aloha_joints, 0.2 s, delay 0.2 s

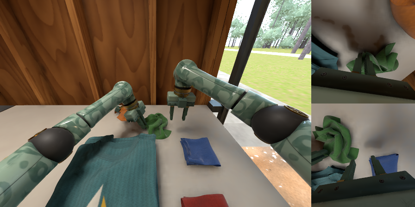R joints 109 12 -73 57 130 -130 -89, 661 -103 921, 0 4 -100, -1 -100 -4, 46. L joints 95 9 -59 46 115 -109 -46, 693 61 846, 0 -39 -92, 91 -37 15, 9. Torso joints 167. Base. Head 0 29. Camera 240 0 1225, 88 0 -48, 0 -100 0
[1.664, 0.155, -1.024, 0.803, 2.011, -1.907, -0.803, 0.09, 1.897, 0.216, -1.279, 0.988, 2.272, -2.271, -1.550, 0.42, 0.167, 0.000, 0.000, 0.000, -0.001, 0.500]

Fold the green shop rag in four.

[1.630, 0.214, -0.983, 0.868, 2.041, -1.863, -0.759, 0.05, 1.883, 0.177, -1.265, 0.948, 2.239, -2.243, -1.572, 0.42, 0.167, 0.000, 0.000, 0.000, -0.001, 0.501]
